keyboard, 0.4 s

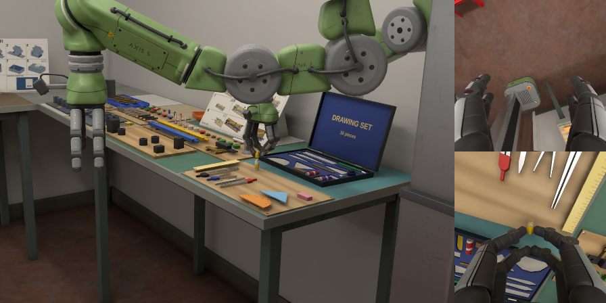R 112 437 1610, 0 100 0, -82 0 58, 9, tips 18 -12 147, 18 12 147, -18 8 145, -18 -6 144. L -243 278 981, 0 100 0, -19 0 98, 126, tips 18 74 147, 18 -74 147, -18 -74 147, -18 74 147. Base. Camera 495, 1 26 96, 100 -3 0

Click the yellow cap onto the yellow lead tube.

R> a1 w1 x9
